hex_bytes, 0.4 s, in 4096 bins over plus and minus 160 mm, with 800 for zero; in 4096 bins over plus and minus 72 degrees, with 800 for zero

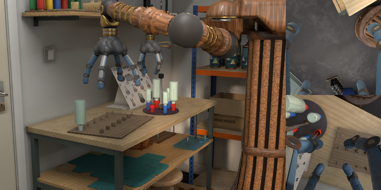R 45 263 2183, 1 100 0, -80 1 -60, 73, tips 0 -46 179, 46 0 179, 0 46 179, -46 0 179. L -127 221 1492, 0 100 0, 27 0 96, 195, tips 0 110 179, 110 0 179, 0 -110 179, -110 0 179. Base. Camera 1357, 0 18 98, 100 0 0

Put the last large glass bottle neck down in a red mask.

872CB389F80B7FC867A028008008008008008008008008008008008008027FC803800800800000800800800800800800800800800800800800800800800
